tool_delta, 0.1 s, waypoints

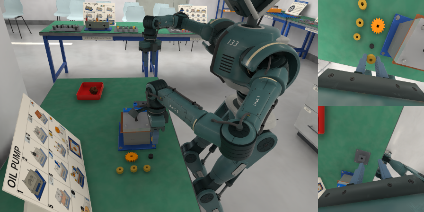R -32 415 1116, 0 100 0, 79 0 61, 40. L 6 538 640, -1 100 0, -18 0 98, 24. Base. Camera 638, 2 52 85, 100 -4 0

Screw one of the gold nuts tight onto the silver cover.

R500500500501500500500 L509544465499500426476 B500500500
